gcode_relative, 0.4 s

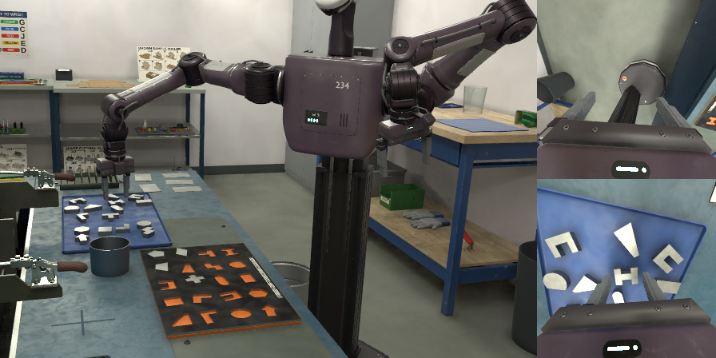R 145 -682 40, 0 0 -100, -82 58 0, 56. L 267 234 281, -25 8 -96, 64 -73 -23, 110. Base. Camera 1763 435 621, -91 -34 -26, -36 93 4

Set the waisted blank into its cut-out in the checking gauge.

T1 G91 G1 X0.3 Y0.8 Z-3.1
T2 G91 G1 X0.3 Y0.1 Z-0.1
